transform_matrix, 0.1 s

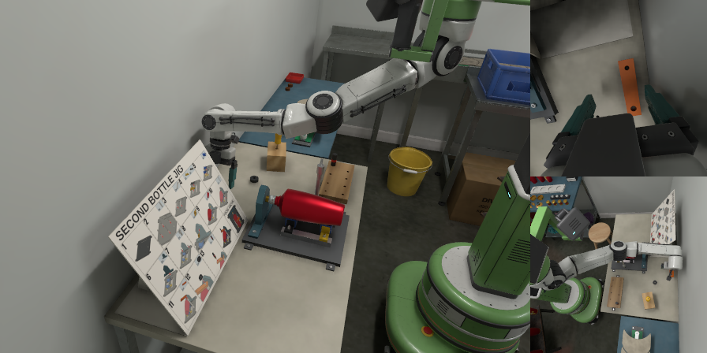R 922 238 51, 0 24 -97, 100 -2 -1, 90. Base. Camera 491 1195 797, 22 -79 -57, -95 -30 4
matrix: 0.025 1.000 -0.002 0.922 0.970 -0.024 0.240 0.238 0.240 -0.008 -0.971 0.051; gripper: 0.090
base: 0.000 0.000 0.000

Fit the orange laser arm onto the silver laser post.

matrix: 0.018 1.000 0.004 0.922 0.970 -0.018 0.243 0.238 0.243 -0.001 -0.970 0.045
